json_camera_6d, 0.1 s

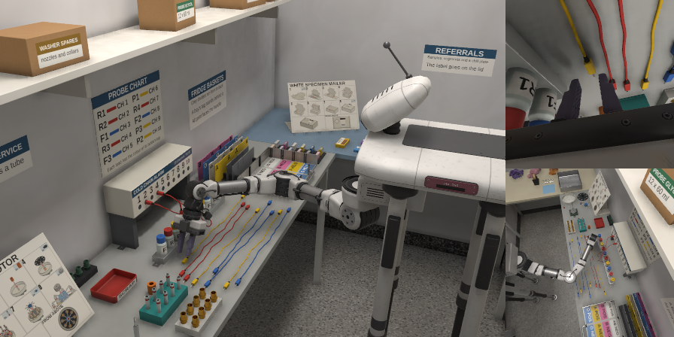R -246 296 1802, -21 98 5, 88 21 -43, 27. Base. Camera 1934, 0 -90 -43
{"arm": {"position": [-0.246, 0.296, 1.802], "rotation": [0.426, 0.044, 0.904, 0.880, 0.211, -0.425], "gripper": 0.027}, "base": [0.000, 0.000, 0.000]}

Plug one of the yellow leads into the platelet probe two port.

{"arm": {"position": [-0.246, 0.299, 1.803], "rotation": [0.423, 0.042, 0.905, 0.882, 0.212, -0.422], "gripper": 0.027}, "base": [0.000, 0.000, 0.000]}
